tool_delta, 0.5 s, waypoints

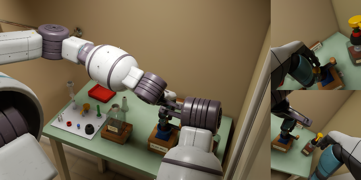R 203 663 570, 0 100 0, 57 0 82, 119, tips 21 -14 152, 30 130 154, 6 130 155. L 117 752 769, -1 100 0, -44 -1 -90, 21, tips 23 -37 153, 35 -78 155, 8 -78 155. Camera 918, 0 62 78, 100 0 0

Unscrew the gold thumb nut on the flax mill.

R500500500 L501500501500500567514t499506501i499493500m500491499
